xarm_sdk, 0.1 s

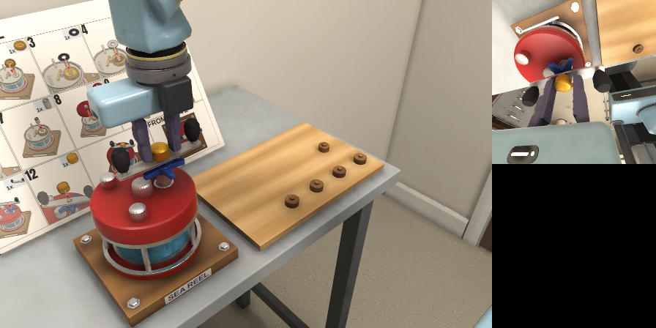R 526 311 168, 0 0 -100, -8 -100 0, 27. Camera 137 515 449, 62 -52 -59, -65 -76 -1
arm.set_servo_cartesian([525.5, 310.7, 168.1, -179.9, -0.1, -4.6])
arm.set_gripper_position(314)

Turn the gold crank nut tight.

arm.set_servo_cartesian([525.3, 313.2, 168.0, -179.9, -0.1, -8.1])
arm.set_gripper_position(0)
